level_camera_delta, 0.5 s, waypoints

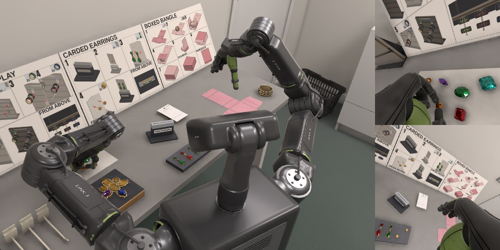R 169 617 1114, 0 100 0, -53 0 85, 96, tips 15 -12 123, 21 106 124, 4 106 125, -13 107 122, -28 104 102. L -278 928 978, 1 100 1, 100 -1 1, 3, tips 18 -33 107, 18 -58 108, 7 -43 69, -10 -40 61, -21 -39 55. Base. Camera 1790, 5 59 81, 100 -8 0

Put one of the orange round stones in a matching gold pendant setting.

R500500500500500500500 L500488500500500500497t500492496i502509495m500500495r500499496l500499497 B500500500
